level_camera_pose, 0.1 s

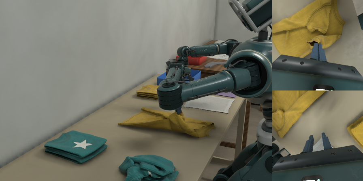R 242 563 1815, -12 95 -28, -53 18 83, 29. L 197 562 1476, 11 97 22, 39 17 -91, 2. Base. Camera 676, 0 30 95, 100 0 0
R560641704488595472447518583029 L549641619511597522539517409002 B500500500

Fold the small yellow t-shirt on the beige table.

R558641707487594469461524589029 L552641625510597520534516407002
